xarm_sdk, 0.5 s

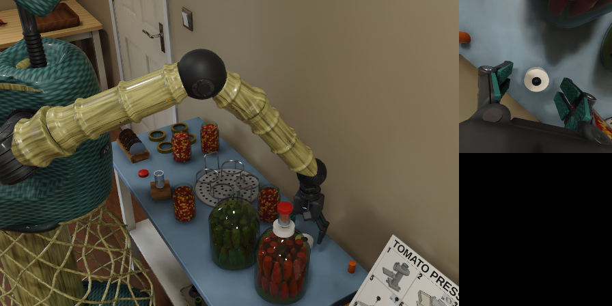R 801 73 827, 0 0 -100, -97 26 0, 88. Camera 837 -1118 1911, -19 81 -56, 98 22 -2
arm.set_servo_cartesian([801.2, 72.5, 827.0, 179.9, -0.2, -104.9])
arm.set_gripper_position(667)

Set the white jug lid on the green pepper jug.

arm.set_servo_cartesian([797.8, 87.6, 795.9, 179.8, -0.2, -104.9])
